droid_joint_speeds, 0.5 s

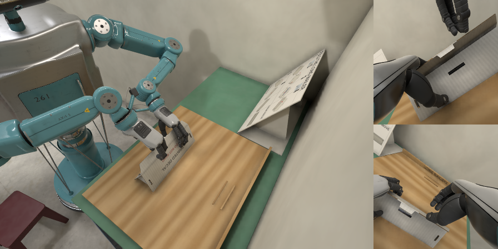R joints 97 -2 -82 80 51 -75 74, 561 134 124, -4 17 -98, 98 22 0, 18, tips 15 31 125, 21 63 126, 4 64 125. L joints 52 62 -65 132 1 -71 91, 525 241 43, 41 -9 -91, -90 -20 -39, 54, tips 15 -15 124, 21 -83 125, 4 -83 125. Torso joints 214. Camera 897 -84 673, -47 49 -73, 69 72 4

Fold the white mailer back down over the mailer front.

[-0.01, -0.01, 0.00, -0.02, 0.00, 0.01, -0.01, 0.81, 0.000, 0.000, 0.000, 0.000, 0.000, 0.000, 0.000, 0.000, 0.000, 0.00, 0.00, 0.00, 0.00, 0.00, 0.00, 0.00, 0.63, 0.000, 0.001, 0.001, 0.001, -0.002, 0.000, 0.000, -0.001, 0.000, 0.000]
